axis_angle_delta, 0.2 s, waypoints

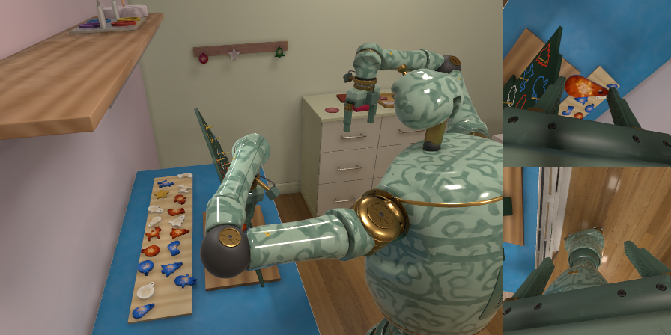R 398 -153 400, 1 2 -100, -4 -100 -2, 110. L 372 381 278, 4 26 -96, -4 96 26, 65. Base. Camera -238 787 862, 69 -53 -49, -63 -78 -4

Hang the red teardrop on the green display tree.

right position: 0.0 0.0 0.0; rotation: 0.78 -0.63 0.03 0.1
left position: -1.0 -5.1 -0.5; rotation: 0.36 -0.32 -0.88 6.3; gripper: 5.5
base: 0.0 0.0 0.0
